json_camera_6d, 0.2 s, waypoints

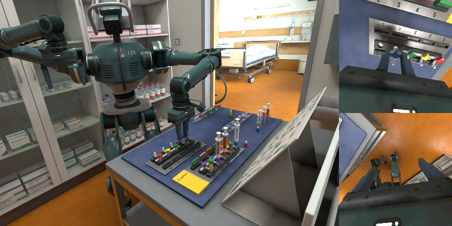R -393 -113 769, 7 93 37, -97 15 -19, 110. L 53 92 811, 7 93 37, -70 31 -65, 27. Base. Camera 465, -7 -93 -37
{"right": {"position": [-0.393, -0.113, 0.769], "rotation": [0.231, 0.346, -0.909, -0.971, 0.149, -0.189], "gripper": 0.110}, "left": {"position": [0.053, 0.092, 0.811], "rotation": [0.714, 0.213, -0.667, -0.697, 0.311, -0.647], "gripper": 0.027}, "base": [0.000, 0.000, 0.000]}

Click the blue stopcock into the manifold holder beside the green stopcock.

{"right": {"position": [-0.393, -0.113, 0.768], "rotation": [0.231, 0.346, -0.909, -0.971, 0.149, -0.189], "gripper": 0.110}, "left": {"position": [0.053, 0.093, 0.811], "rotation": [0.715, 0.212, -0.666, -0.696, 0.312, -0.647], "gripper": 0.000}, "base": [0.000, 0.000, 0.000]}
